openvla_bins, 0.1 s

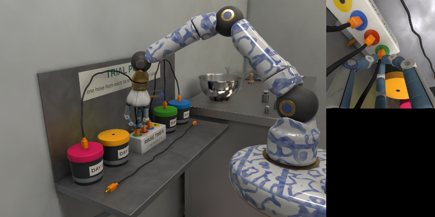R -103 63 1077, -10 92 39, -14 38 -92, 7, tips 0 -14 147, 9 6 146, -8 6 145. Base. Camera 484, -2 -96 -29

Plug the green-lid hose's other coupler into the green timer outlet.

128 127 128 128 128 128 66 128 127 128 129 129 128 128 128 128 128 128 128
